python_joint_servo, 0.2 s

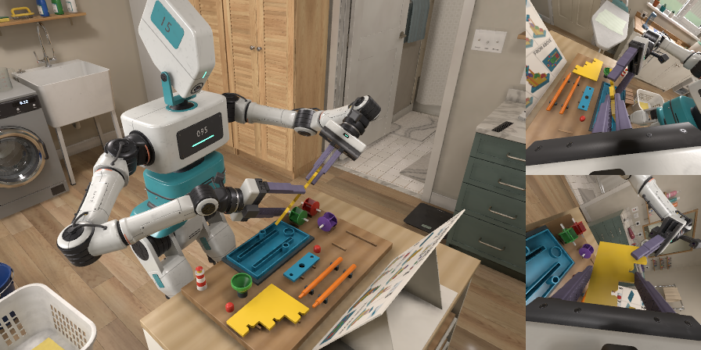R joints 66 57 -63 118 -89 31 -76, 513 -40 223, 44 84 -32, 50 7 87, 94. L joints 83 18 -46 55 -70 102 -24, 536 33 267, -25 -75 -61, -86 -12 50, 8. Torso joints 323. Camera 987 -792 832, -52 69 -51, 81 59 -3
right.servo_j([1.154, 0.996, -1.105, 2.057, -1.547, 0.536, -1.332])
right.gripper.move(0.094)
left.servo_j([1.445, 0.322, -0.798, 0.954, -1.215, 1.777, -0.425])
left.gripper.move(0.008)
torso.move(0.323)

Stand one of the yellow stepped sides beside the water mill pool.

right.servo_j([1.156, 0.998, -1.110, 2.065, -1.574, 0.532, -1.303])
right.gripper.move(0.112)
left.servo_j([1.444, 0.322, -0.798, 0.955, -1.215, 1.777, -0.424])
left.gripper.move(0.000)
